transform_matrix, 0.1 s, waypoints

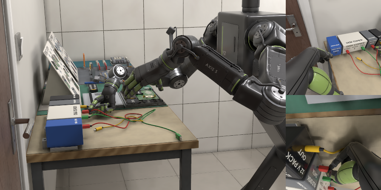R 623 -151 41, 67 74 -9, -14 1 -99, 0, tips 14 38 125, 16 54 126, 6 45 63, -10 43 55, -22 42 50. L 466 188 202, 1 -58 -82, -100 -2 0, 96, tips 15 12 123, 21 -106 124, 4 -106 125, -13 -107 122, -28 -104 102. Base. Camera 688 1448 515, -17 -95 -25, -98 18 -2
right matrix: 0.731 -0.136 0.668 0.623 -0.674 0.005 0.739 -0.151 -0.104 -0.991 -0.088 0.041; gripper: 0.000; thumb: 0.014 0.038 0.125; index: 0.016 0.054 0.126; middle: 0.006 0.045 0.063; ring: -0.010 0.043 0.055; little: -0.022 0.042 0.050
left matrix: 0.014 -1.000 0.010 0.466 -0.818 -0.017 -0.575 0.188 0.575 0.000 -0.818 0.202; gripper: 0.096; thumb: 0.015 0.012 0.123; index: 0.021 -0.106 0.124; middle: 0.004 -0.106 0.125; ring: -0.013 -0.107 0.122; little: -0.028 -0.104 0.102
base: 0.000 0.000 0.000

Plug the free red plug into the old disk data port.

right matrix: 0.730 -0.132 0.670 0.628 -0.676 0.006 0.737 -0.152 -0.102 -0.991 -0.085 0.043; thumb: 0.020 0.075 0.105; index: 0.024 0.017 0.104; middle: 0.006 0.045 0.064; ring: -0.010 0.043 0.056; little: -0.022 0.042 0.051
left matrix: 0.013 -1.000 0.012 0.466 -0.813 -0.017 -0.582 0.188 0.583 -0.002 -0.813 0.202
